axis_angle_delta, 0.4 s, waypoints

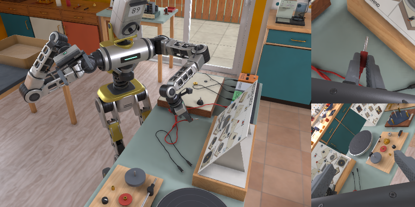R 299 -331 432, 90 5 -43, -15 -89 -43, 110. L 475 129 122, 23 50 -84, 92 -40 1, 13. Base. Camera 1273 -551 948, -70 42 -58, 52 85 -1

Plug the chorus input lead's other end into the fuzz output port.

right position: 0.0 0.0 0.0
left position: -5.9 0.0 6.7; rotation: 0.18 0.22 -0.96 2.2; gripper: 0.0
base: 0.0 0.0 0.0
